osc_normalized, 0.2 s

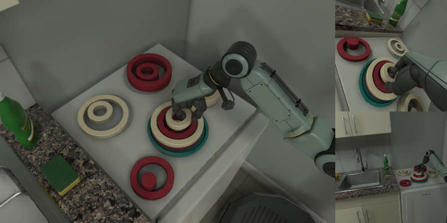R 557 60 948, -11 -5 -99, 91 39 -12, 5, tips 21 39 148, 21 73 150, 8 54 80, -13 50 71. Base. Camera 358 485 1614, 32 -49 -81, -81 -59 3

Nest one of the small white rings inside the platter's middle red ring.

[0.015, -0.015, -0.051, -0.034, 0.038, 0.014, 1.00, -0.002, -0.011, 0.005, -0.004, 0.012, 0.004, 0.000, 0.000, 0.000, 0.000, 0.000, 0.000, 0.000, 0.000, 0.000]
